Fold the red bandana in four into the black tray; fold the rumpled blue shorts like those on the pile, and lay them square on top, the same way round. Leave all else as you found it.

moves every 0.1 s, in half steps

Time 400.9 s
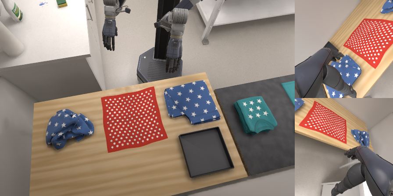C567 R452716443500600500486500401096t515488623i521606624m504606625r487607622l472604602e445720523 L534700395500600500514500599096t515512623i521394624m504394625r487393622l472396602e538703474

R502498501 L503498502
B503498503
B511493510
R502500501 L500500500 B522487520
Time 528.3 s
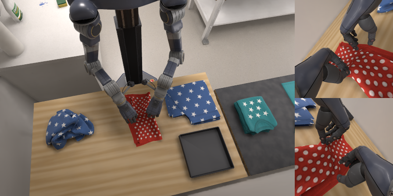C567 R482749332504600501564498423042t514518624i524574629m502574626r487574623l471575611e419731406 L508748337492600500538503592000t519459624i521449626m508450625r487453622l472451609e551729425

R500508500498504503500t500486499i498516498m502513498r501513499l501511499
R502508501i498506498l501508498
R502506501497502501500
R499506502t501500500l501503499
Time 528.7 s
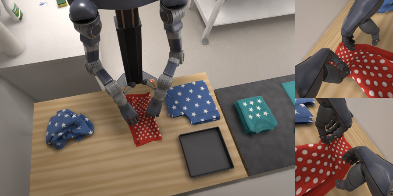C567 R482751332503600499562498422060t514509624i522584626m504583625r488583622l472585609e420731408 L508748337492600500538503592000t519459624i521449626m508450625r487453622l472451609e551729425

R499508502499502502500
R501508503
R502508501t500501501i499499499
R500508500499502502500
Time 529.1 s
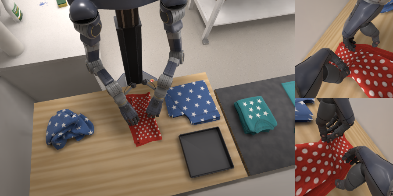C567 R482753332502600499561498421059t515510624i521583625m504583625r488583622l473585609e421732409 L508748337492600500538503592000t519459624i521449626m508450625r487453622l472451609e551729425

R499506502
R501506503
R501508503
R501508503
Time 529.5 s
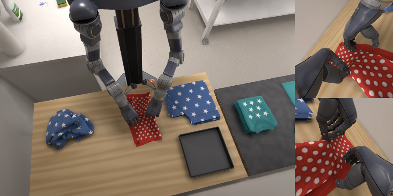C567 R483754332501600499561499421058t515510625i521583625m504583625r488583622l473585609e422732410 L508748337492600500538503592000t519459624i521449626m508450625r487453622l472451609e551729425

R499508502
hold
hold
hold
R501504503
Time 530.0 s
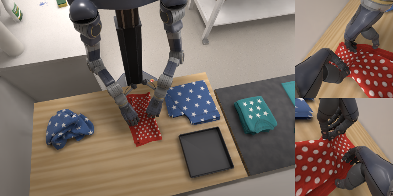C567 R482755332501600499561499421058t515510625i521583625m504583625r488583622l473585609e422732411 L508748337492600500538503592000t519459624i521449626m508450625r487453622l472451609e551729425

R501512503
R501520503
R499524502
R499524502
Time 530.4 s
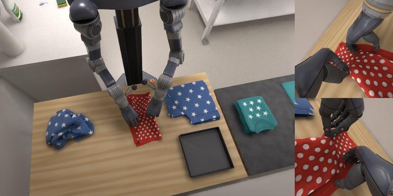C567 R483759332501600499561498421058t515510625i521583625m504583625r488583622l473585609e424732414 L508748337492600500538503592000t519459624i521449626m508450625r487453622l472451609e551729425

R499524502
R499518502
R499518502
R500512500t501501500
